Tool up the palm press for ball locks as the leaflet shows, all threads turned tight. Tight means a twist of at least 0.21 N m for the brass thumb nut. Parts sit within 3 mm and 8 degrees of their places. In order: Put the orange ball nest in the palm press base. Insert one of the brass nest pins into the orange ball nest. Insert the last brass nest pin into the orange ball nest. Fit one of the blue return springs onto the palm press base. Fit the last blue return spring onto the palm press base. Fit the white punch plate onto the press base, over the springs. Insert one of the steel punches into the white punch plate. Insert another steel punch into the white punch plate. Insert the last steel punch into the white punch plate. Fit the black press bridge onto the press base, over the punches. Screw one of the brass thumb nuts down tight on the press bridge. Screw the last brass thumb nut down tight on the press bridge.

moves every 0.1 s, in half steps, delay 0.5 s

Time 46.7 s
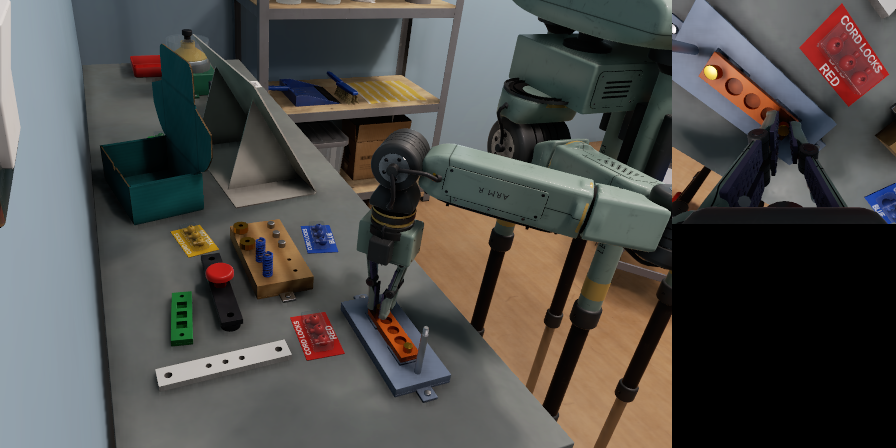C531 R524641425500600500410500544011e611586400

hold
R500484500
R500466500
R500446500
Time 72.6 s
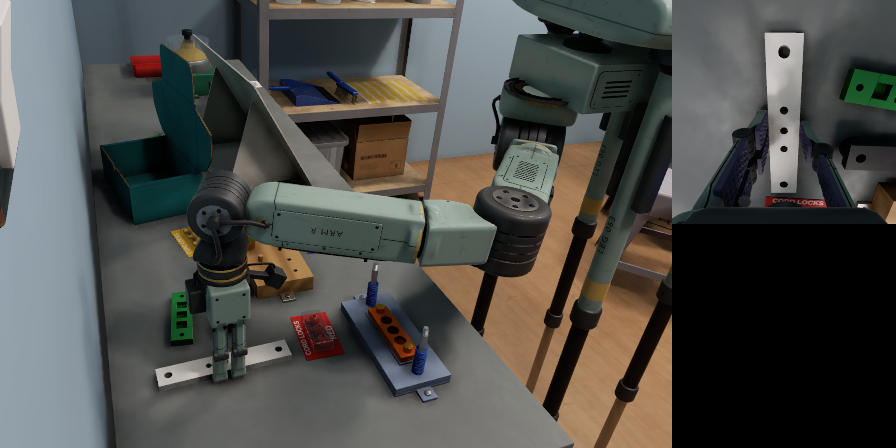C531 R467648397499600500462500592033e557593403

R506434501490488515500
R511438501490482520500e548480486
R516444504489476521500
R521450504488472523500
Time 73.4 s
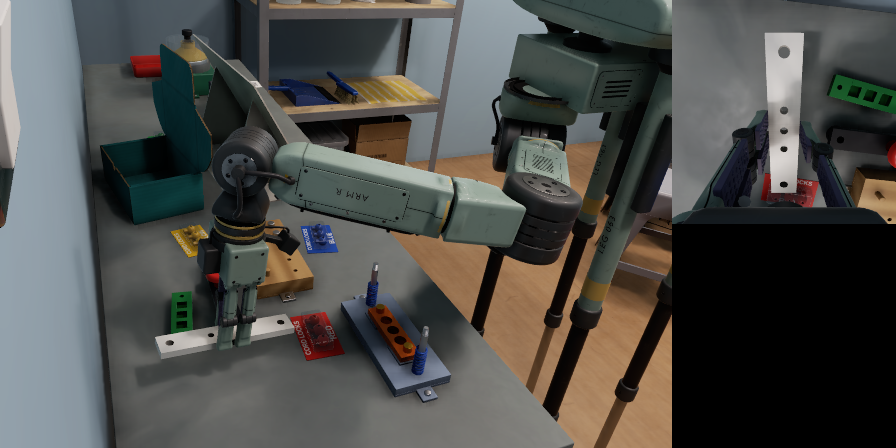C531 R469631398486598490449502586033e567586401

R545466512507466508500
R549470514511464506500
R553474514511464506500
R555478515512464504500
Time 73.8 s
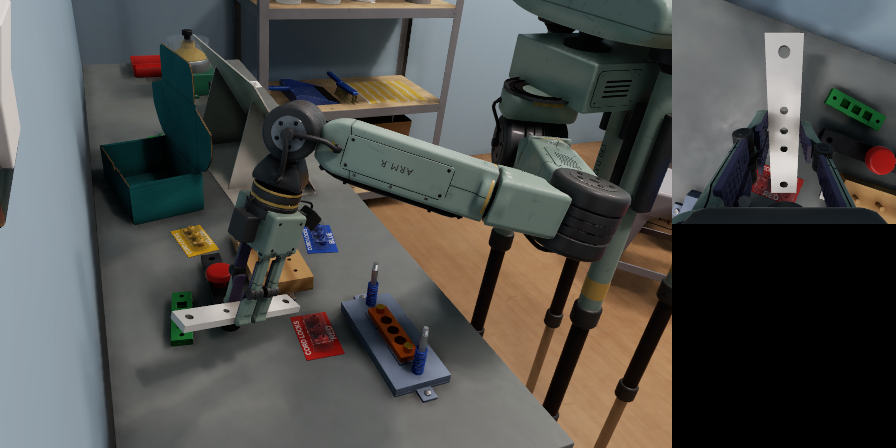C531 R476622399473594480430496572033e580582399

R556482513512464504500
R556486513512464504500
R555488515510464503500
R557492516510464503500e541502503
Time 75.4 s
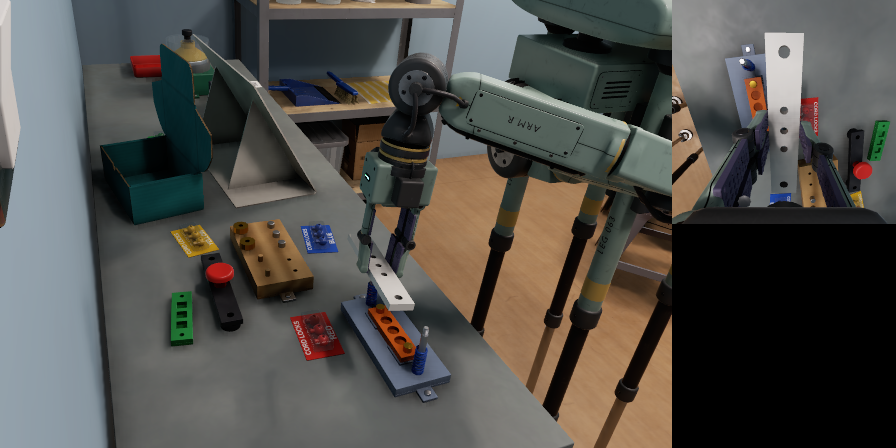C531 R522613412494600493405492471033e613572403

hold
hold
R500500500
R500500500
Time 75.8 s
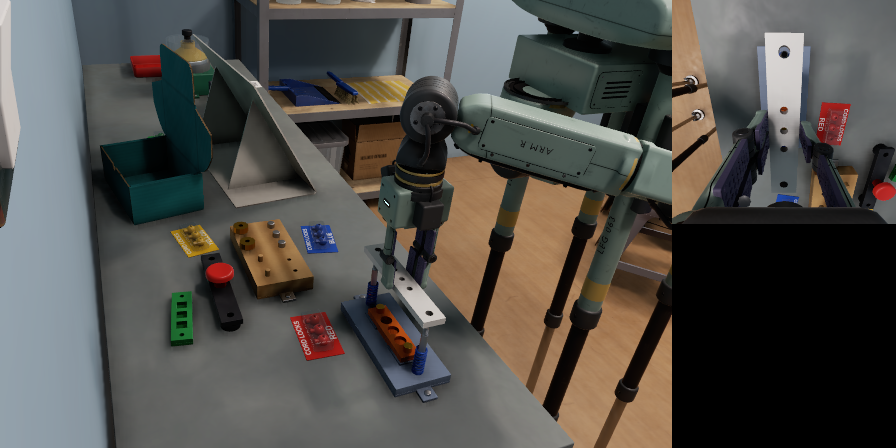C531 R529621414500600499407500463033e617576404

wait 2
R498502499501498498500
R498504499
R500508500
R500508500
R500508500
R500508500
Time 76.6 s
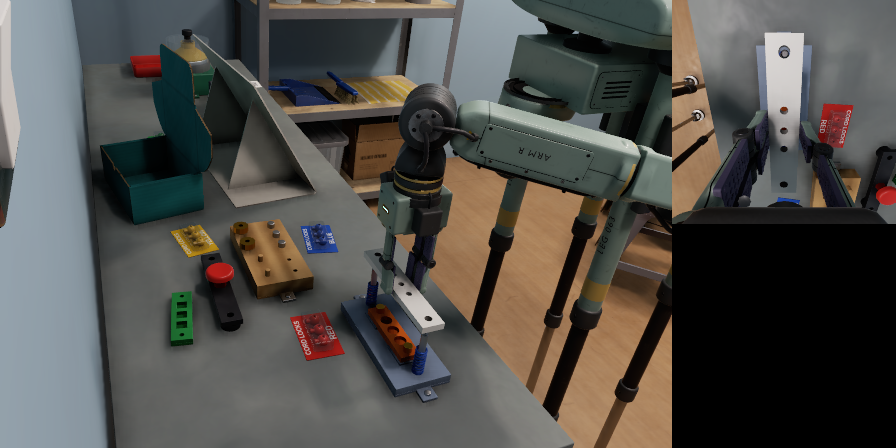C531 R529622414500600499407500463033e617576403

R500510500
R500510500
R500508500
R500508500
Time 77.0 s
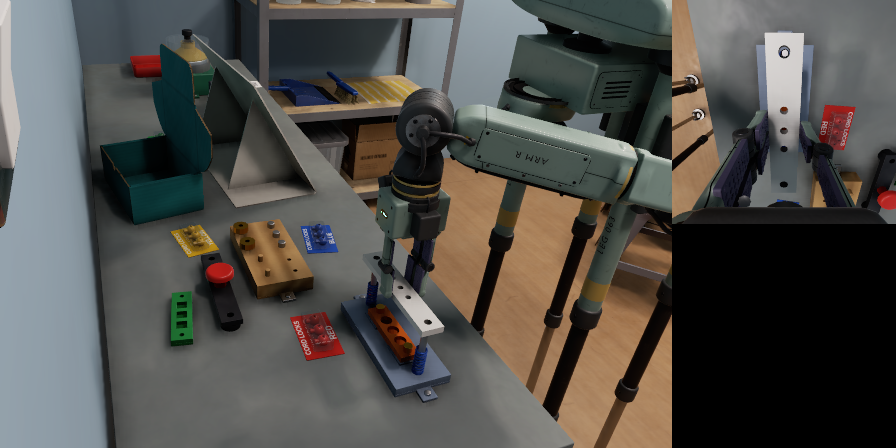C531 R529624414501600499407500463033e617577403

R500508500
R500510500
R500510500
R500508500
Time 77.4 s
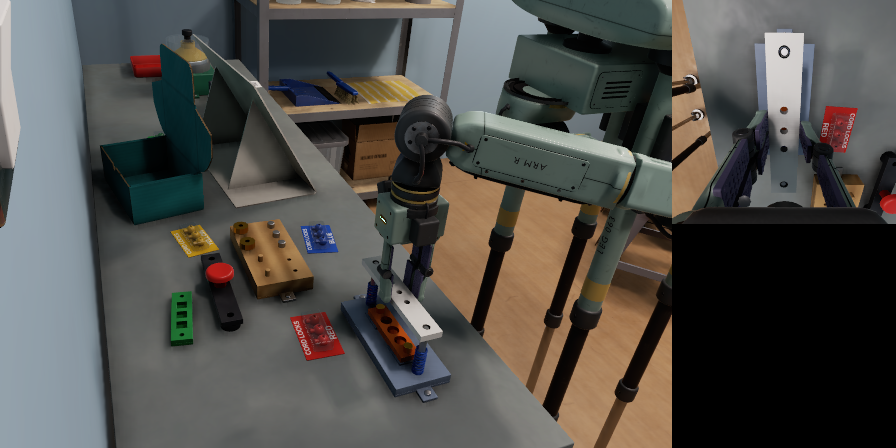C531 R529626414501600499407500463033e617578403

R500508500
R500508500
R500508500
R500510500
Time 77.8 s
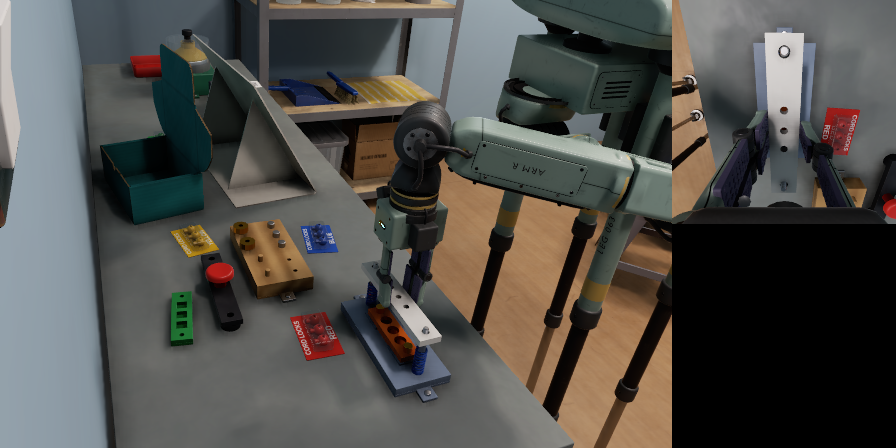C531 R529628414501600499407501463033e617579403

R500510500
R500508500
R500508500
R500506500
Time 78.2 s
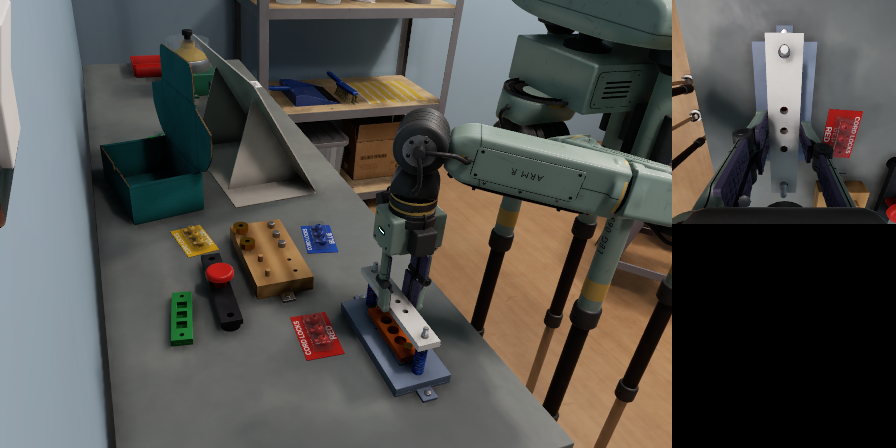C531 R529630414501600499407500463033e617580402

hold
hold
R502502501500500500510
hold
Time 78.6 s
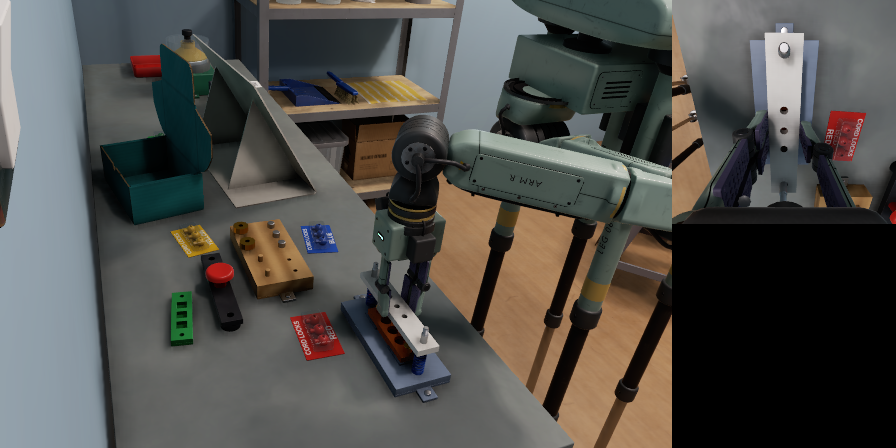C531 R529633414501600499407500463033e617581402

hold
hold
hold
hold
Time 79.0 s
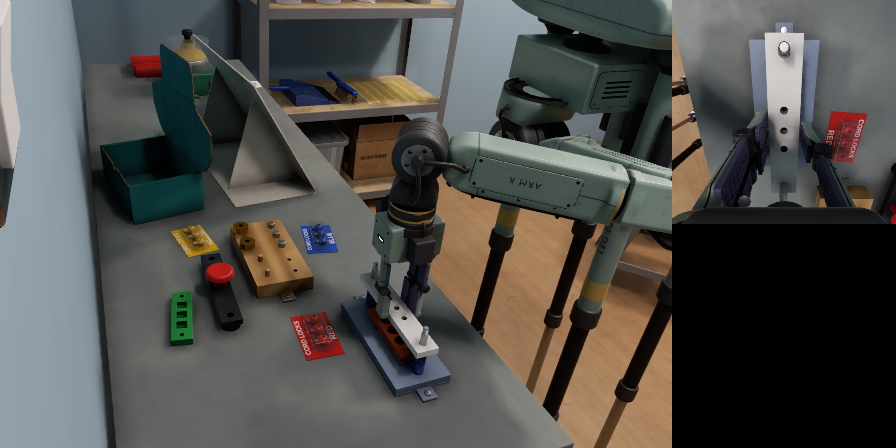C531 R529633414500600499407500463033e617581402

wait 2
R500482500
R497466501500500500476
R484460505497500501500
R468464510495500504500
R446474522488502514500
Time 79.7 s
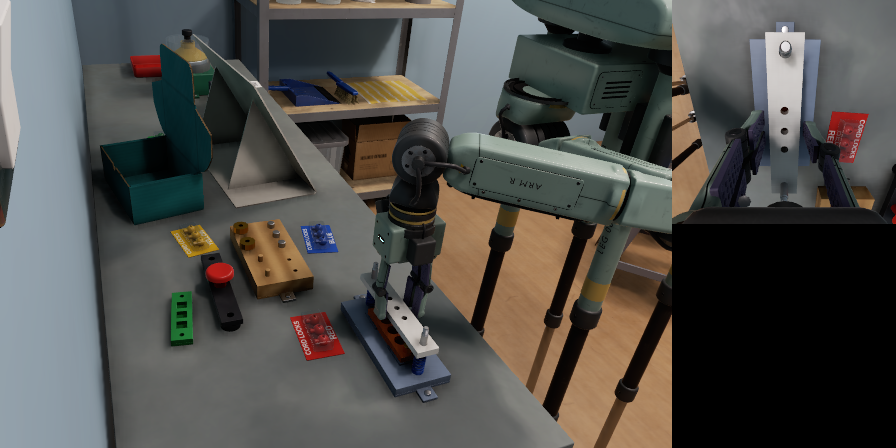C531 R529633414501600499407500463044e618581402

R426482534482504522500
R417490543482504527500
R415496551484504528500
R418498559491504522500
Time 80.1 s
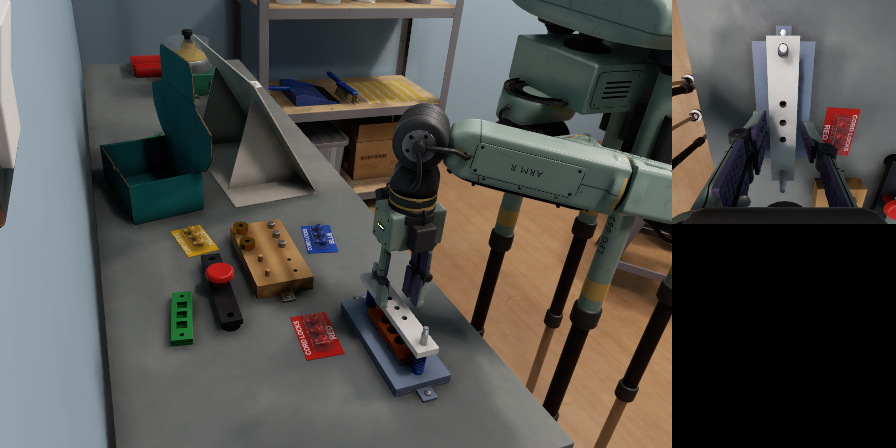C531 R526627415500600498407499463032e614577402

R421500570500506513500
R426502579505506507500
R434504585507506504500
R443508588508506497500
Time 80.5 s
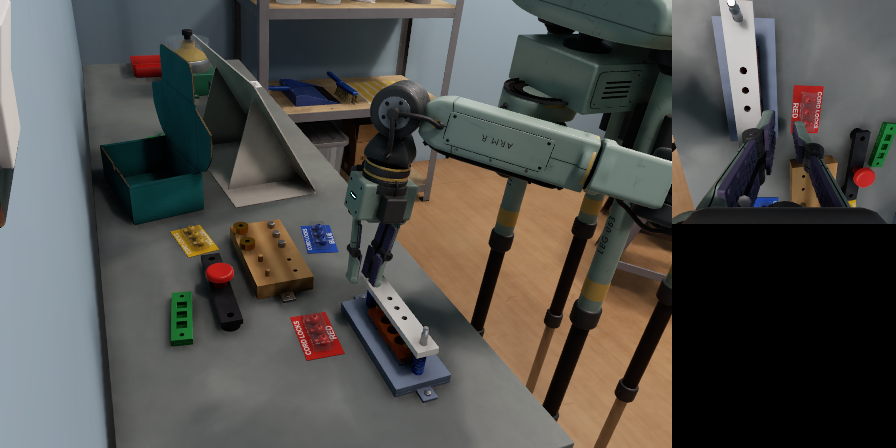C531 R510623423484598486408480466020e603574401

R452514592511506488500
R465520585514504478500
R474524581515504472500
R481534567509504473500
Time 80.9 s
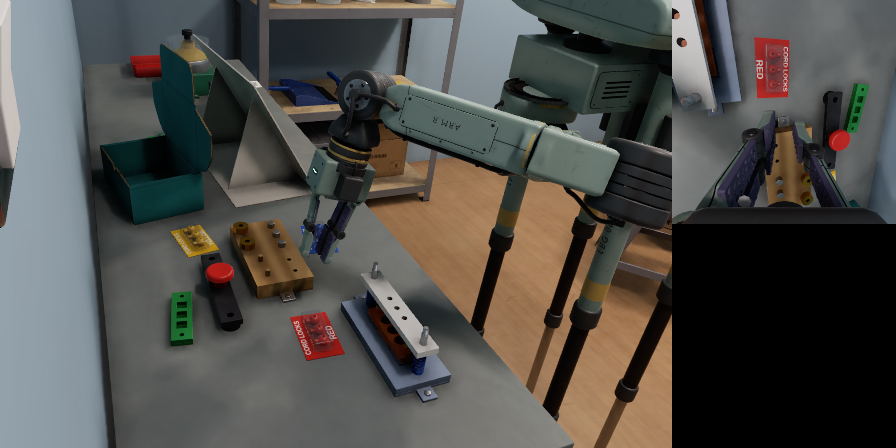C531 R494623438475596487409472470020e584571401

R487540552507502479500
R493536530504502488500
R497528514502500496500
R500516504
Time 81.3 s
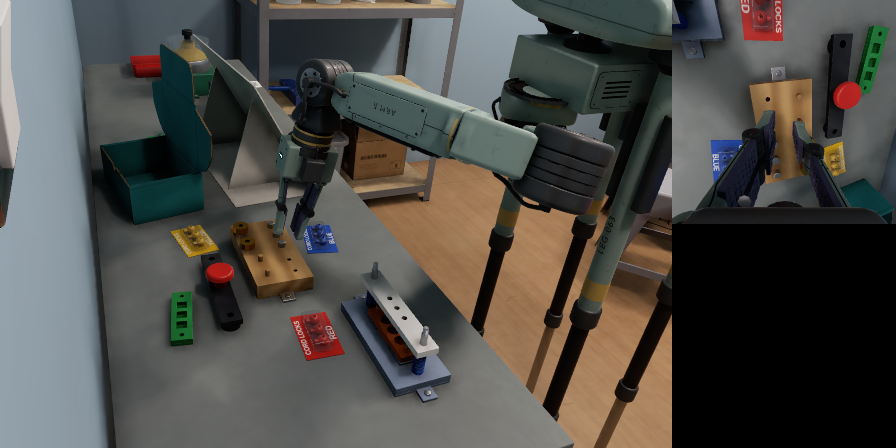C531 R484627458486599496405486471020e561571406

R502504501500500500500
hold
hold
R500514500
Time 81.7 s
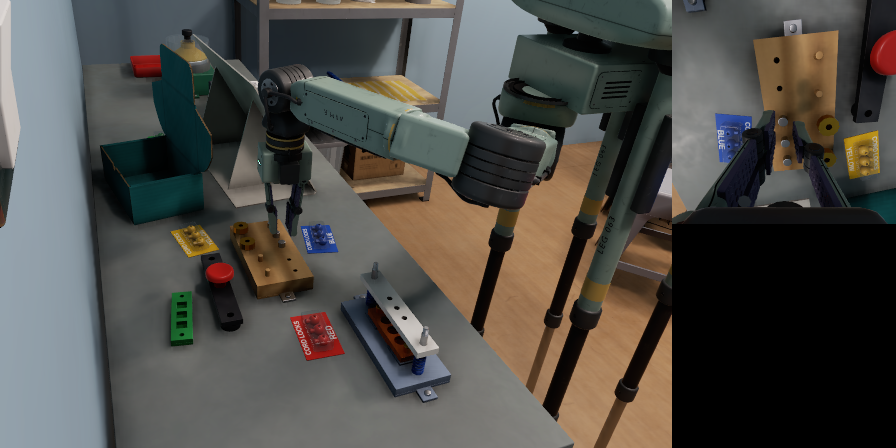C531 R481635467500600500404500473020e551574410

R499526502500502500500
R499528502
R500520500
R500510500
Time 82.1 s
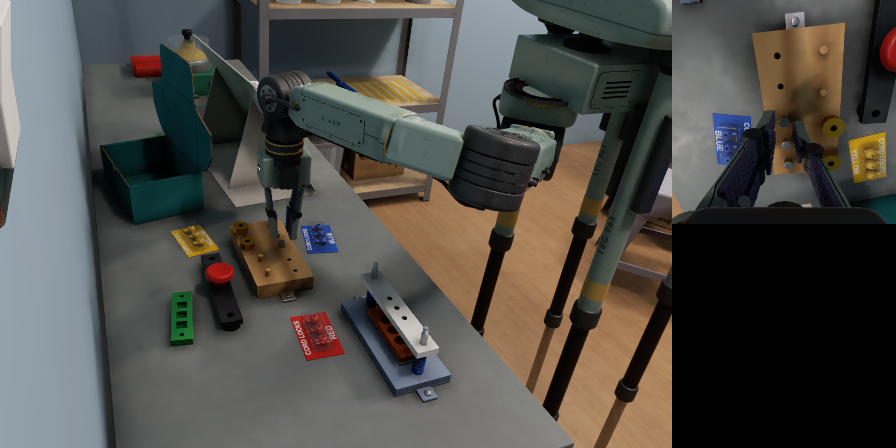C531 R482636468500600500404500473020e551574410

hold
hold
hold
R500500500500500500480
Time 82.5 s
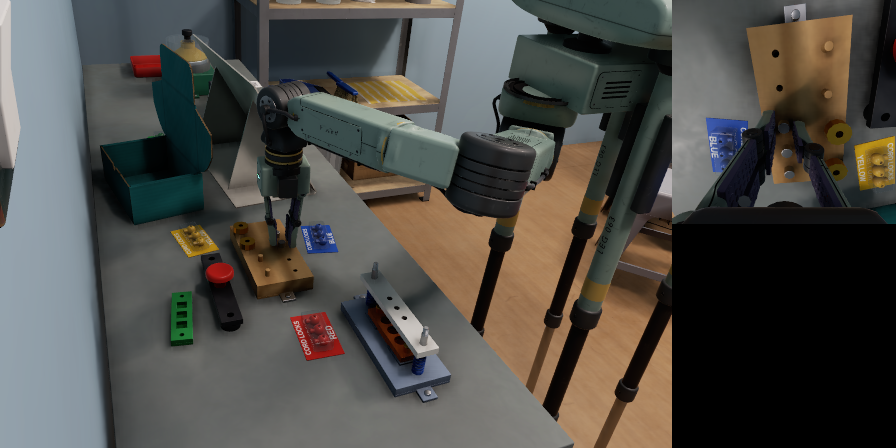C531 R482641468500600500404500473020e550577409

hold
hold
hold
hold
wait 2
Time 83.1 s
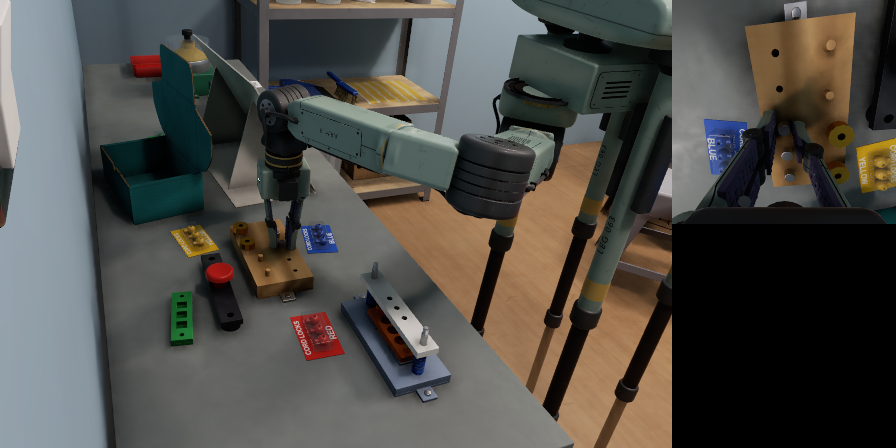C531 R481642468500600500404500473014e550577409

hold
hold
hold
R500482500
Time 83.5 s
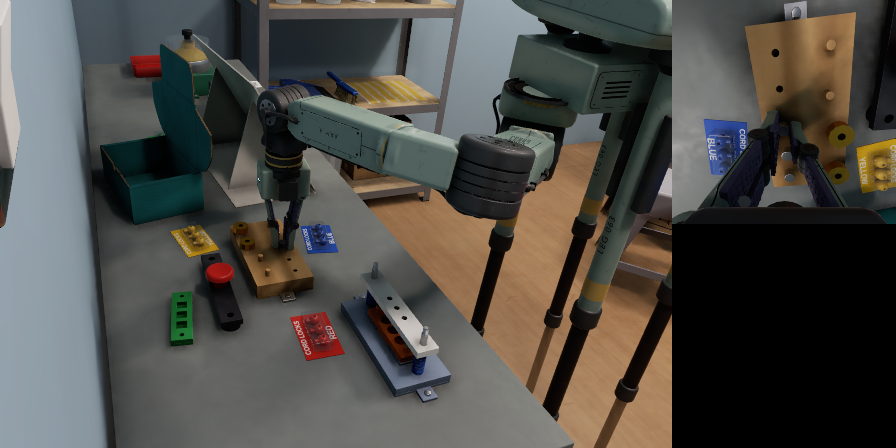C531 R481642468500600500404500473011e550577409

R500464500
R502444496501500503500
R506434492499500506500
R517430480496500516500
R529430466493502526500
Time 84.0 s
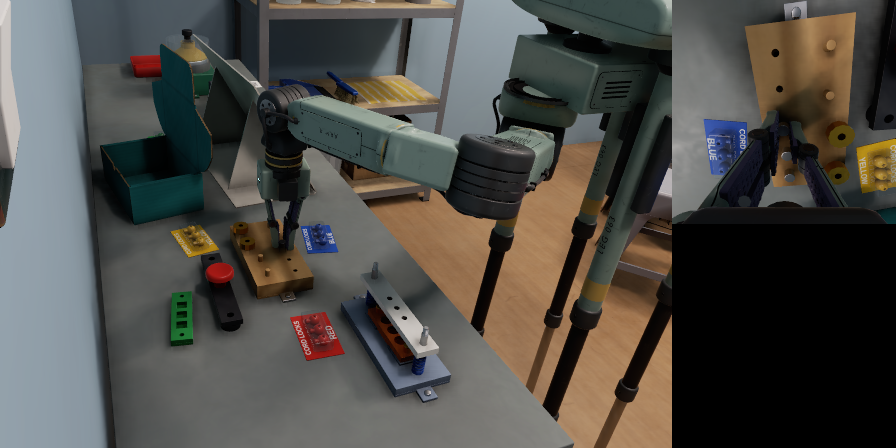C531 R481641468500600500404500473011e550576409

R543442448489504530500
R553456437488504528500
R561470430489504517500e612508475
R567480427491504504500e601516483
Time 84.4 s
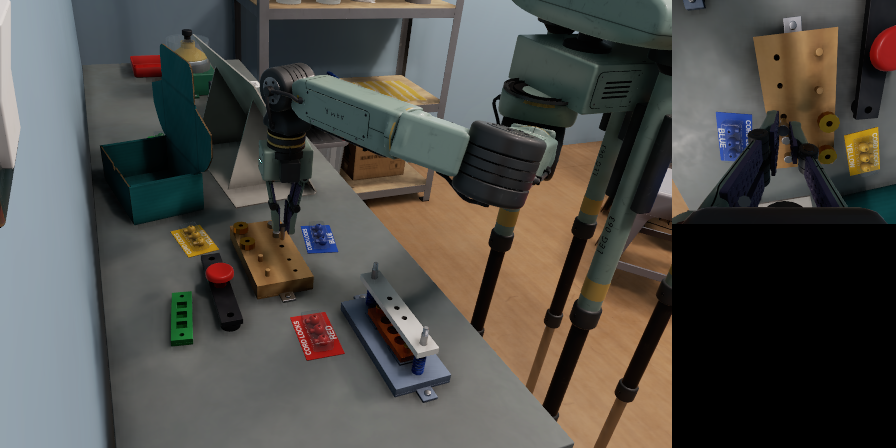C531 R482629467496600499404496474011e556570408

R572488422490502497500e595516491
R571494424492502494500
R569498423497504485500
R570504426502504479500
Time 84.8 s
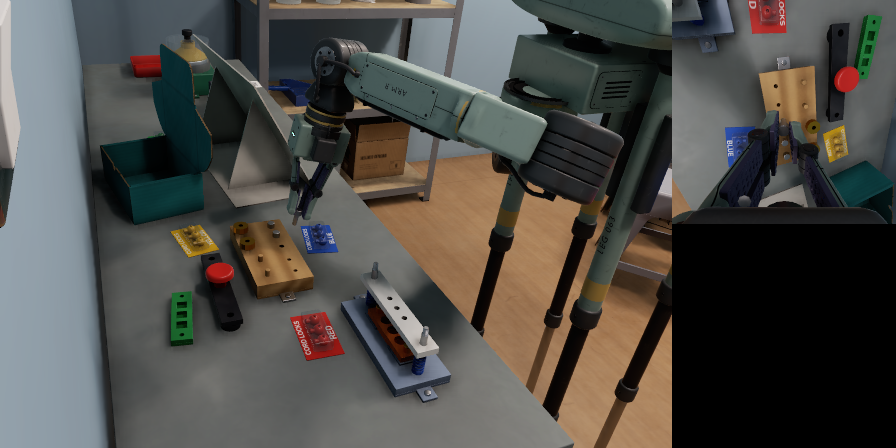C531 R492617455475596492406474477011e580568402

R567510431509504473500
R562518437515504472500
R549530449515502476500e534496509
R536536460511500483500e530486511
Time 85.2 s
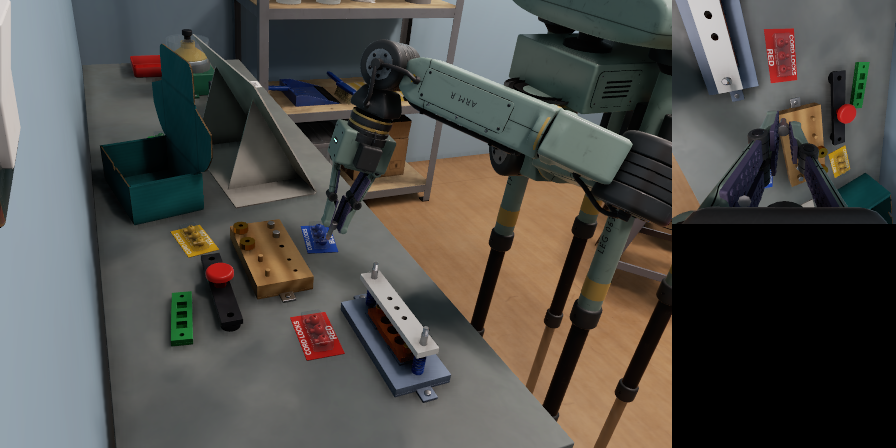C531 R508614438476596487405474481011e601572401

R521532477507500490500e516500504
R509530491
R501516498
hold
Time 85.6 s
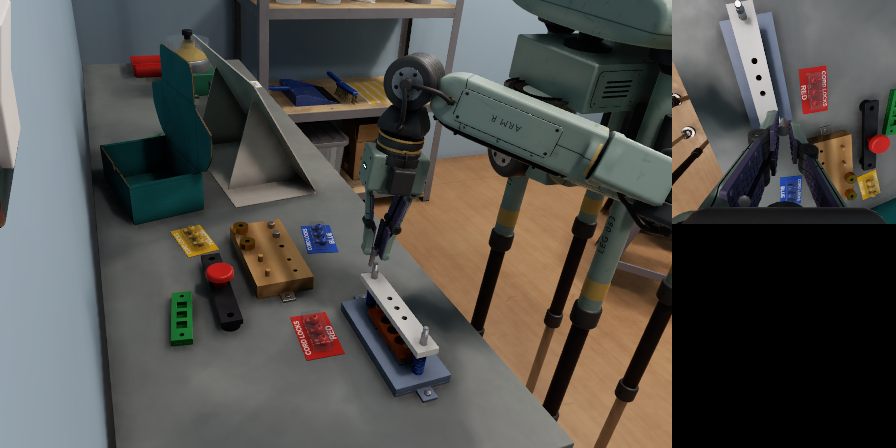C531 R522617424494600496402493483011e612575402

hold
hold
R499502502
R499504502
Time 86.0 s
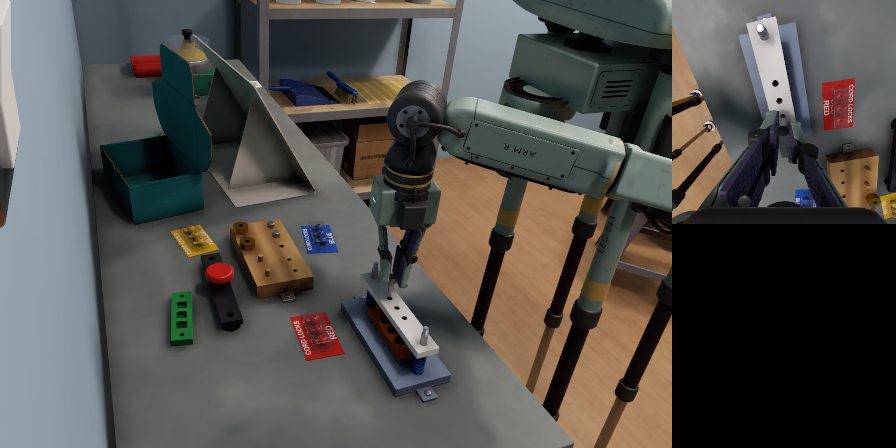C531 R526624419500600500401500483011e614576402

R499508502
R500510500
R500510500
R500510500
R500510500
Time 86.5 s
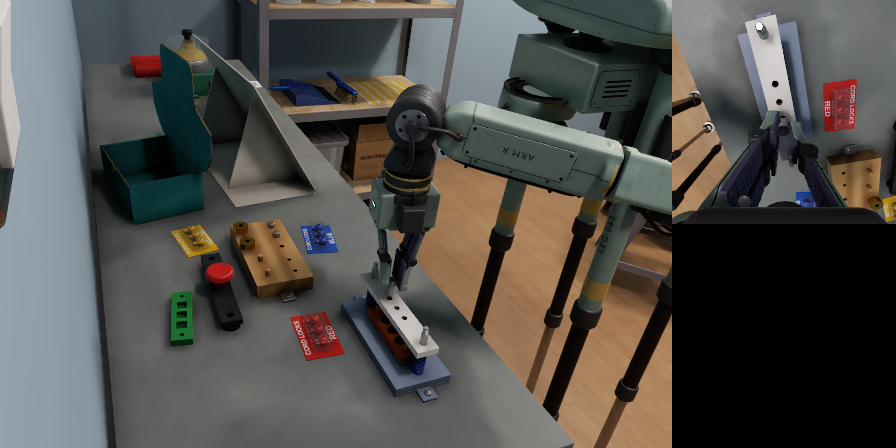C531 R526624420500600500401500483011e614576402

R500510500
R500510500
R500510500
R500510500
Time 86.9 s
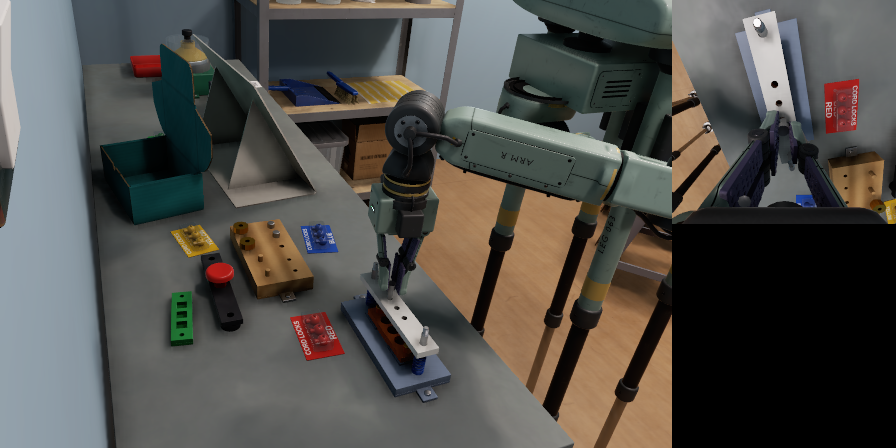C531 R526627420500600500401500483011e614577402

R500508500
R500510500
R500510500
hold
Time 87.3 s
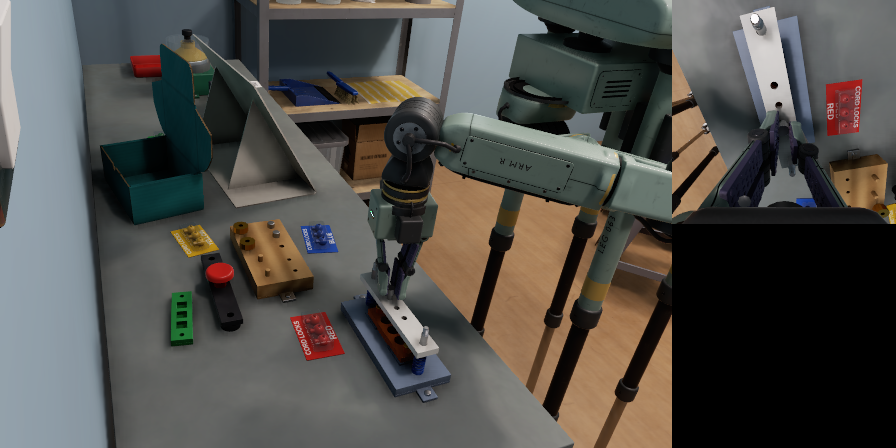C531 R526629420500600500401500483011e614578402

hold
R500502500500500500510
R500502500500500500509
hold
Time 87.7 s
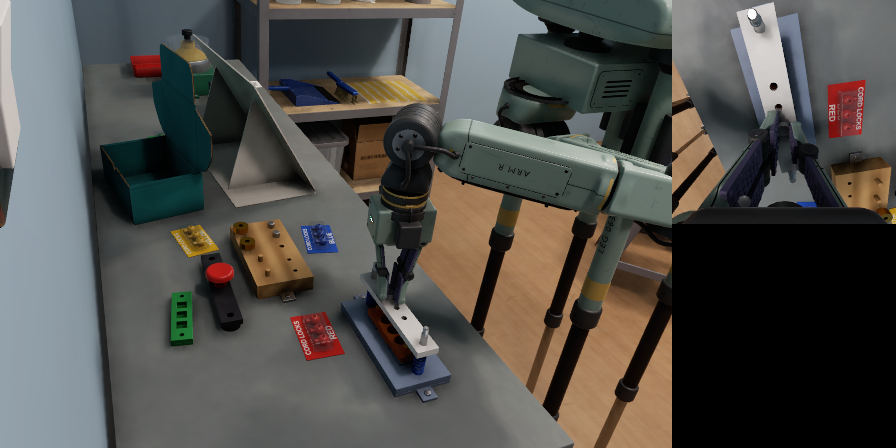C531 R526631420500600500401500483011e614579402

hold
hold
hold
R500482500
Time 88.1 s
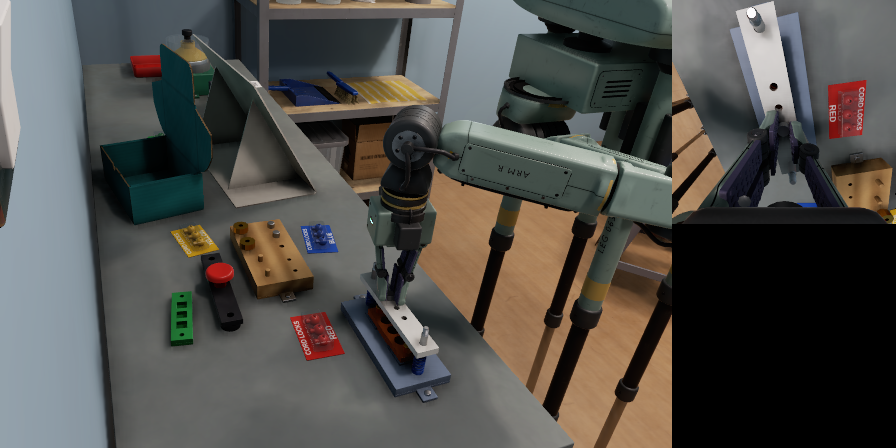C531 R526631420500600500401500483017e614580402

R499464502
R490452511496500503500
R476448524494500508500
R458458546487500516500
R442472565483500525500
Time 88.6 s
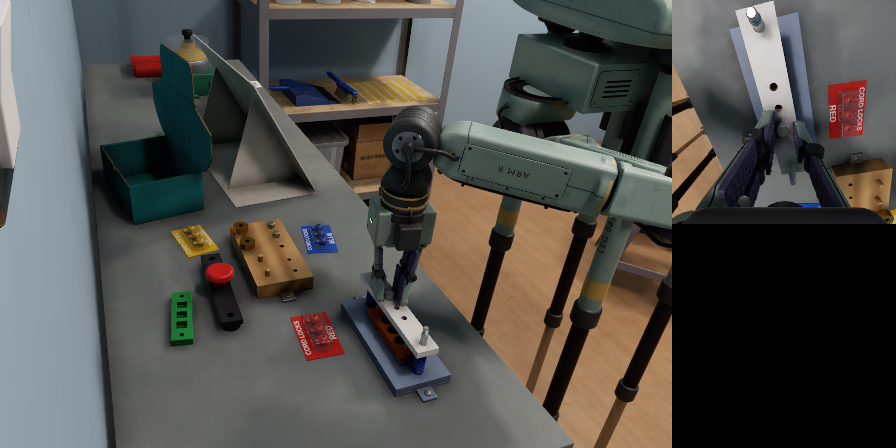C531 R526630420500600500401500483020e614579402

R435484574484502528500
R434492576491502527500
R432498580500500518500
R431502581506500510500
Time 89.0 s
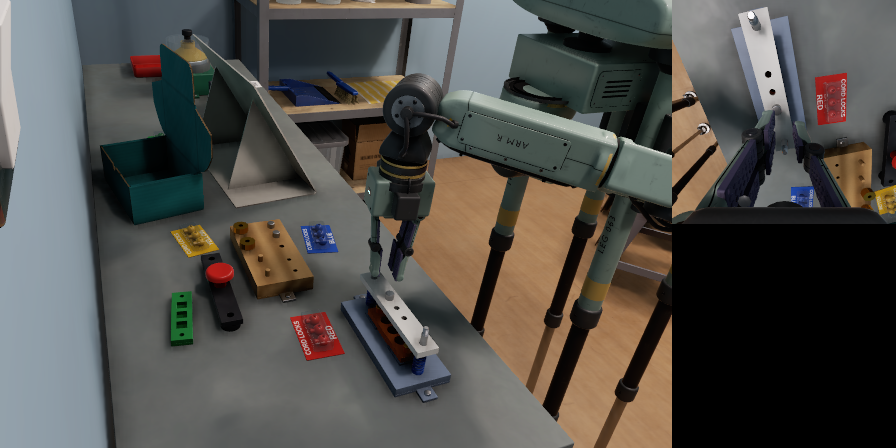C531 R521619425493600494402493483020e610573402

R428506582508502506500
R431510581507502504500
R434516581508502497500e383520509
R434524581512502490500e375534516
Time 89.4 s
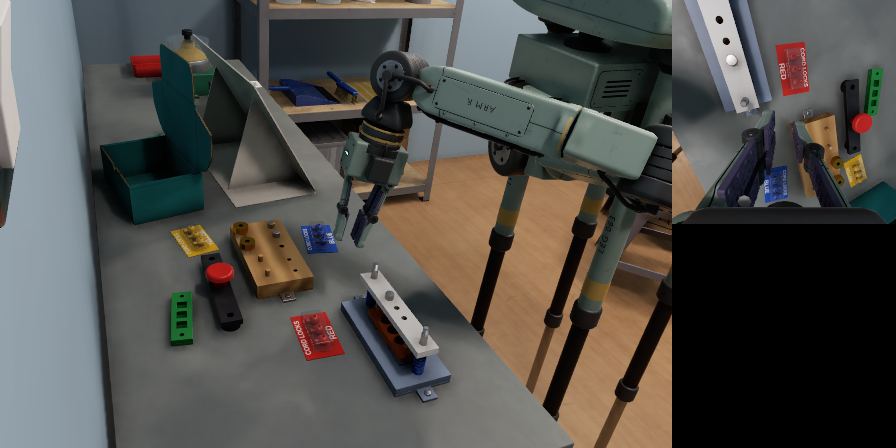C531 R506617442476596487405474485020e597567402

R441536571511500479500e379522530
R451542560508500471500
R462550548506500471500
R475554532505500478500
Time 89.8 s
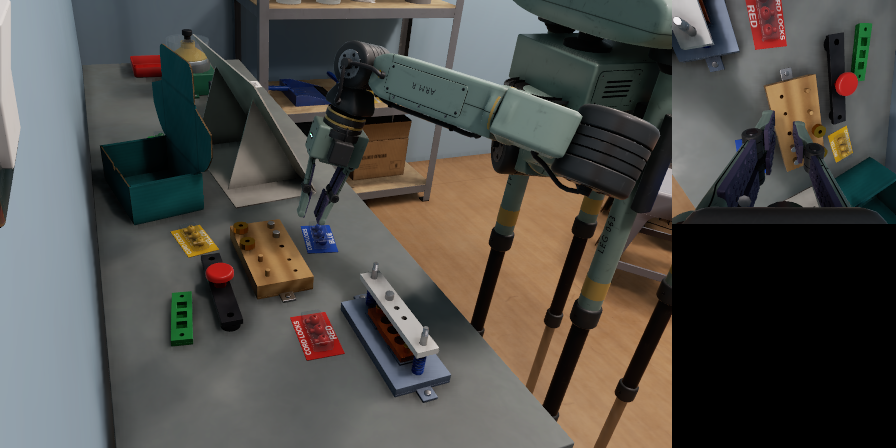C531 R491619460475596492405474485020e573566404

R489544517504500488500
R497530505
R499516502500500500500
hold
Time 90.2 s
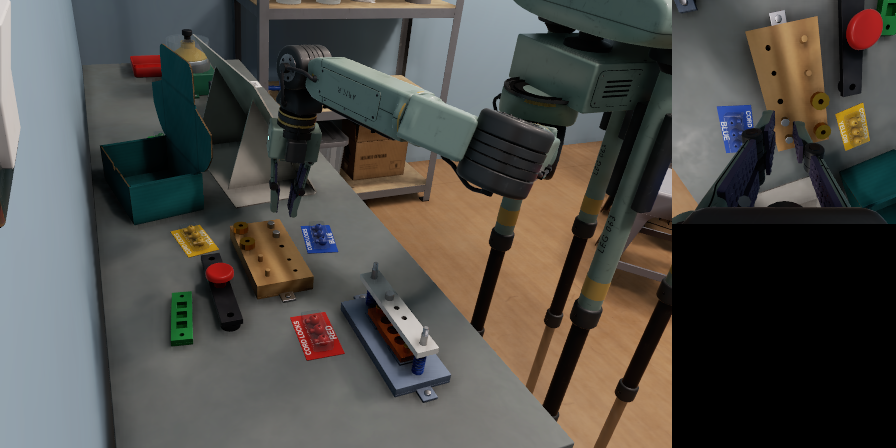C531 R480628474494600499402494483020e548570412

hold
hold
hold
R499514497
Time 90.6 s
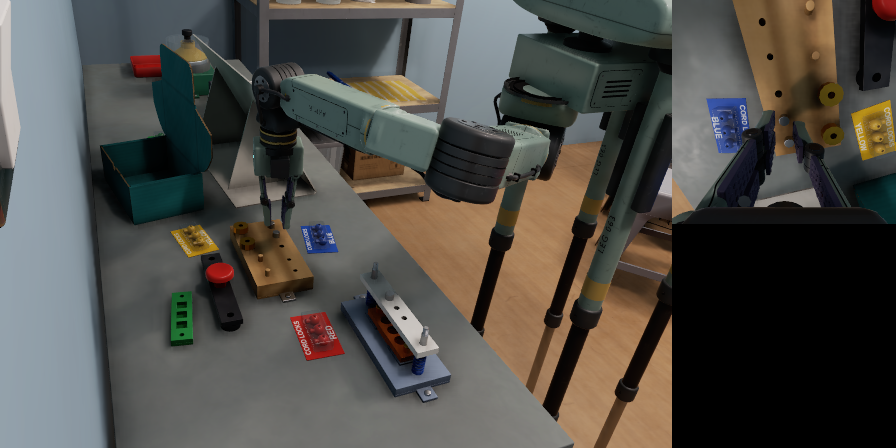C531 R478636476500600500401500483020e543574414

R499528497
R500528500
R500520500
R500510500
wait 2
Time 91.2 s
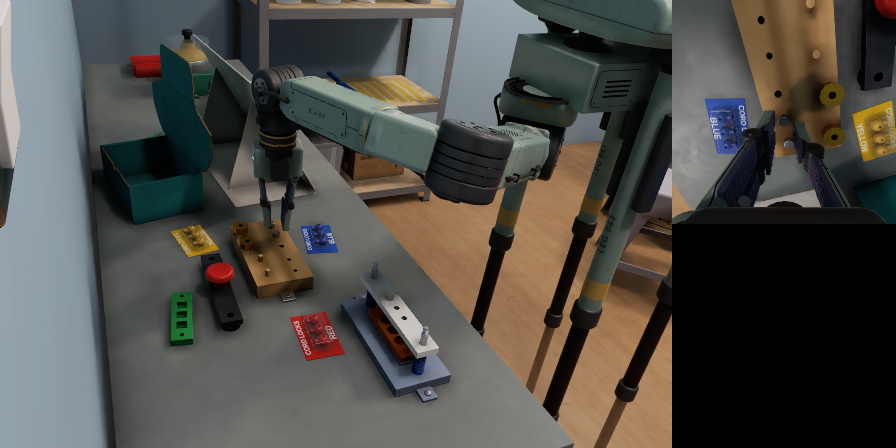C531 R478638476500600500401500483020e543576413

hold
R500500500500500500480
hold
hold
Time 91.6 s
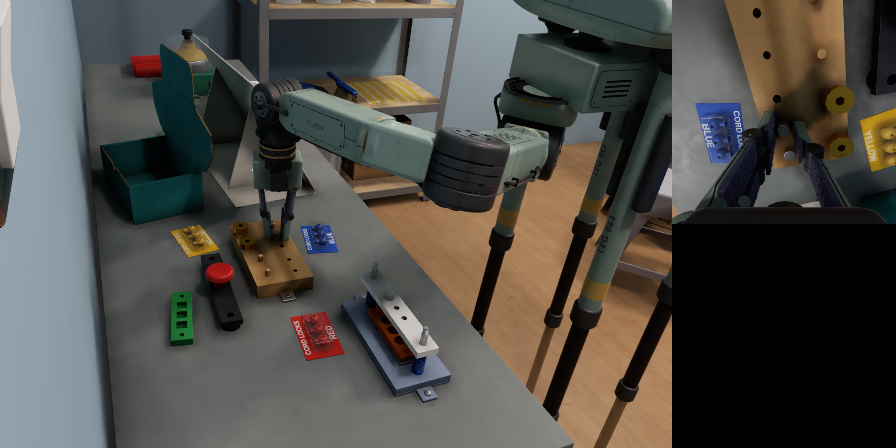C531 R478641476500600500401500483020e543577413

hold
hold
hold
hold
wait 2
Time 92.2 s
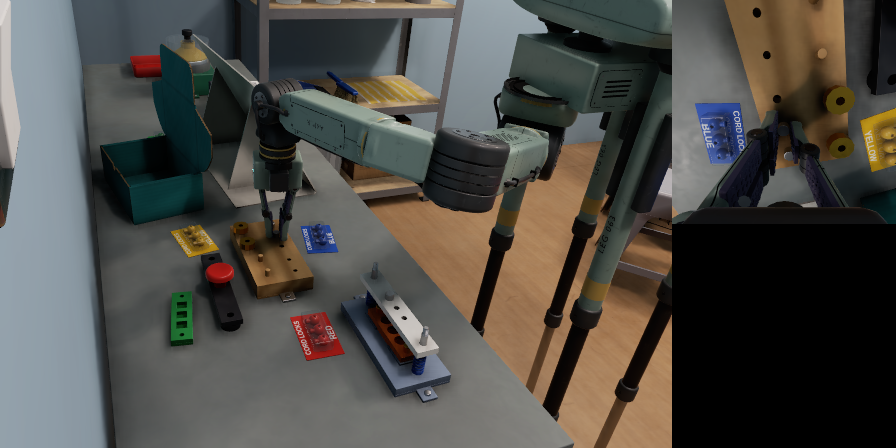C531 R478641476500600500401500483012e543577413

hold
R500482500
R500462500
R502444496499500502500
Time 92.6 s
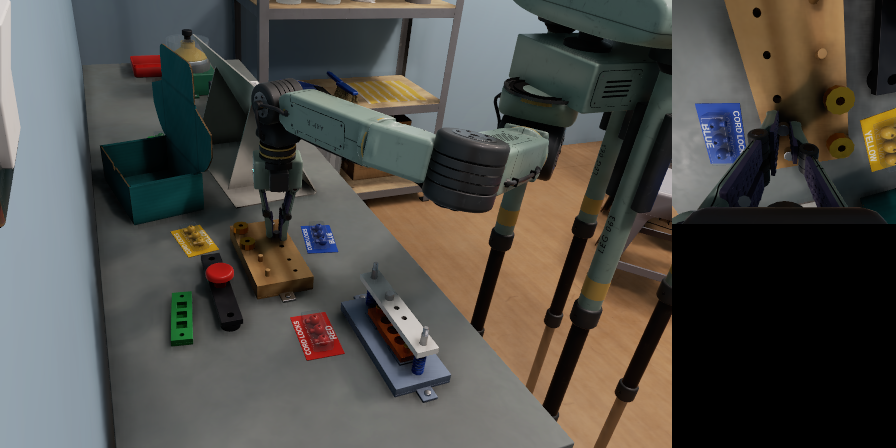C531 R478641476500600500401500483011e543577413

R505432491499500506500
R516430477498502517500
R529434461495502527500
R541446447492502532500
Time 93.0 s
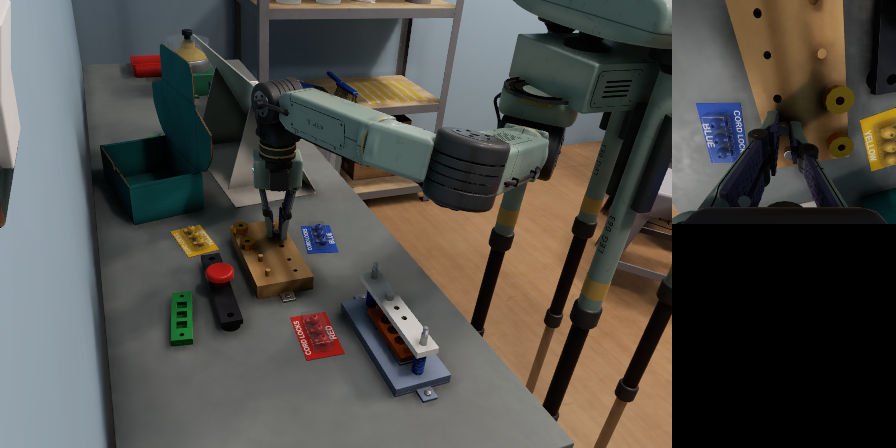C531 R478639476500600500401500483011e543575413

R550456434489502530500
R559468425489504517500
R565476419491504504500
R565484419493502496500
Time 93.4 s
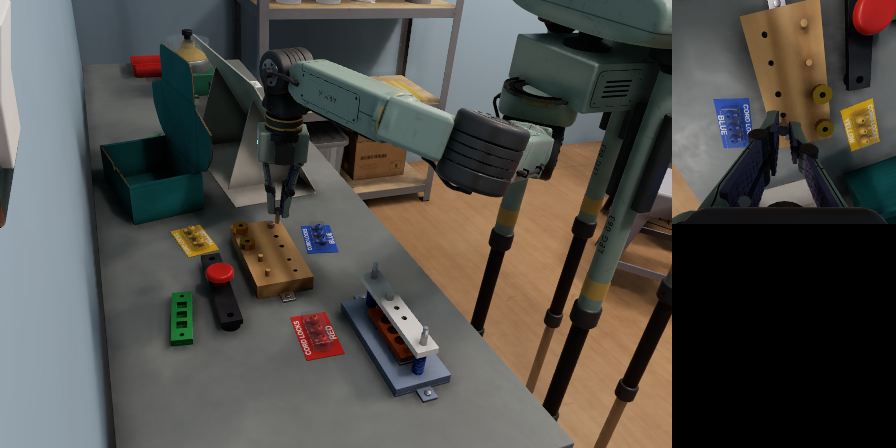C531 R481625472490600499402490484011e554568410

R566490417492502494500
R566494417490502493500
R567498418490504493500
R568502416496504487500
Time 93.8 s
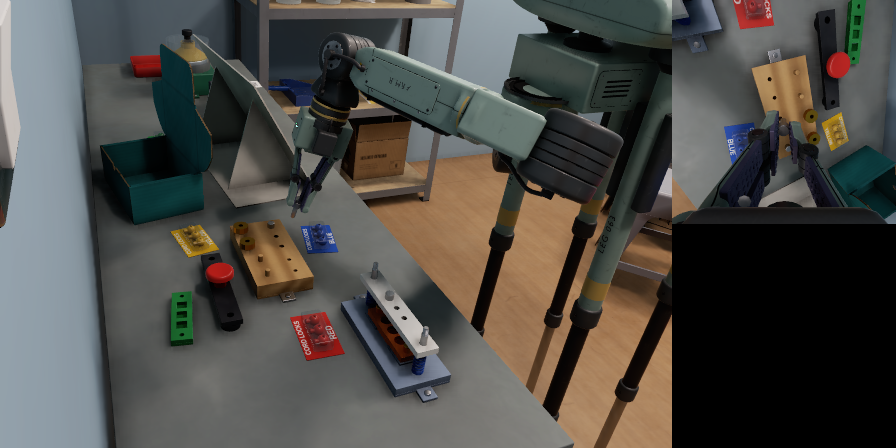C531 R492615457472596492405472488011e580568402

R567506418503502481500
R565514423510502476500
R558520431516504472500e541496512
R547530443517502475500e530490511
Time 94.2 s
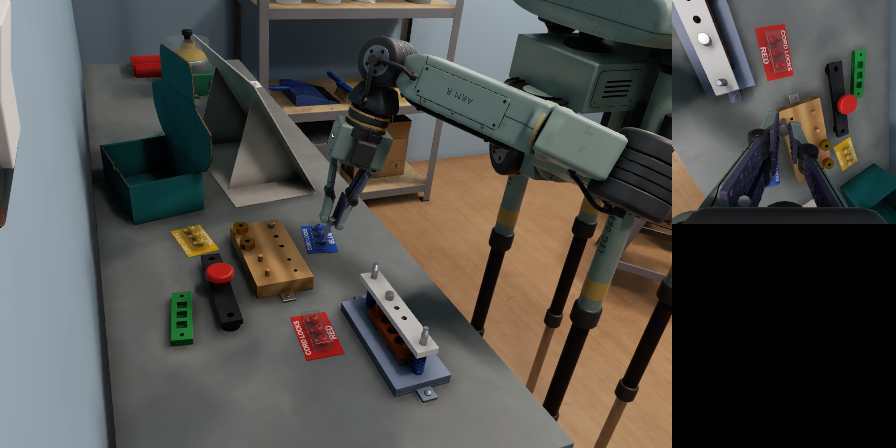C531 R507613439475596486404474492011e600571401

R539538455514500482500e521510504
R520538474507500490500e511522497
R507530490e504514497
R501516498
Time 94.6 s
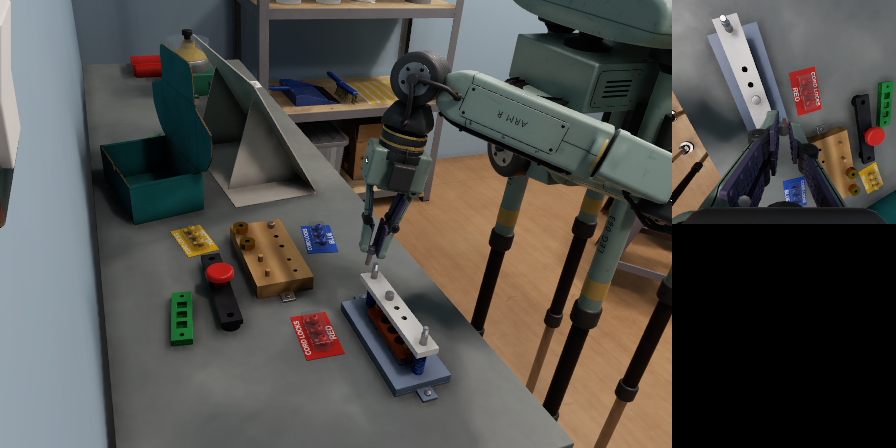C531 R521615422489599491401488493011e614575403

hold
hold
hold
R499500502
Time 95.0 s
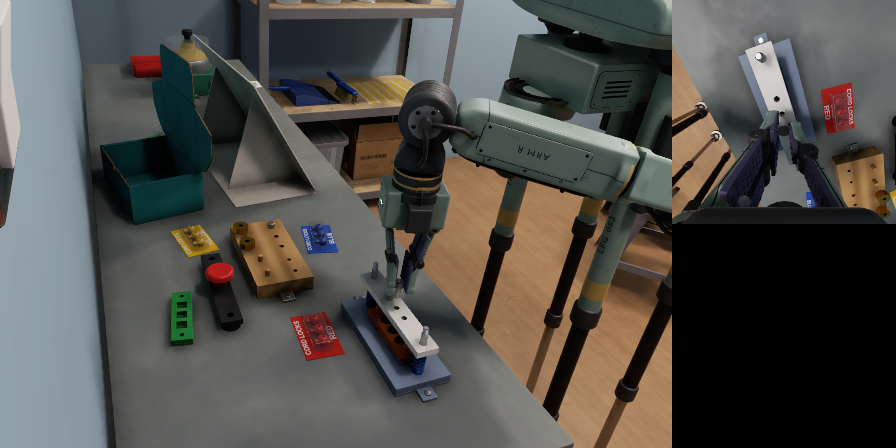C531 R528623414500600500400500493011e617578403

R499502502502500501500
R499506502
R500508500
R500510500
R500510500
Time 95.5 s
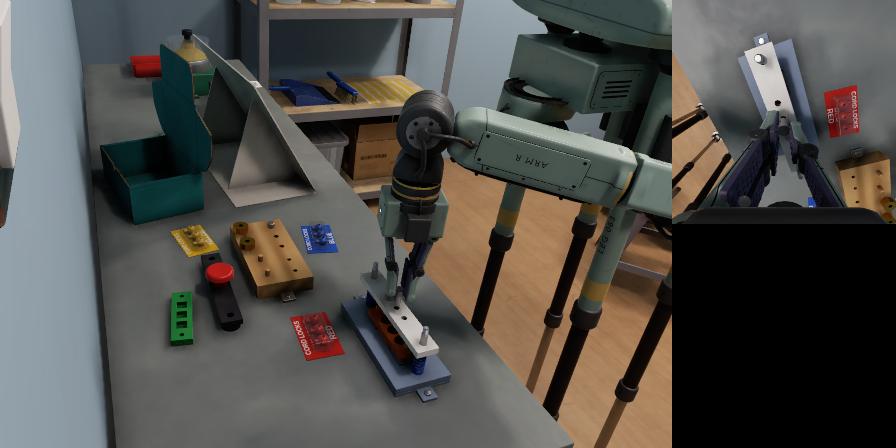C531 R528624414500600500400500493011e617578403

R500510500
R500510500
R500510500
R500510500
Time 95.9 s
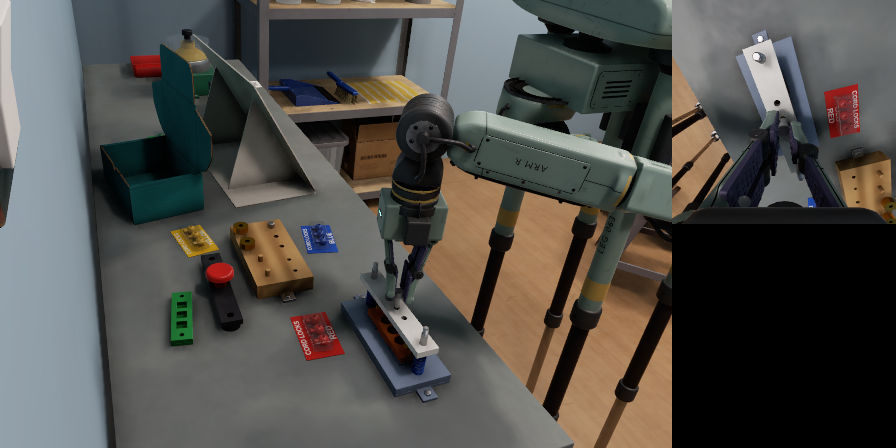C531 R528626414500600500400500493011e617579403

R500510500
R500510500
R500510500
R500510500
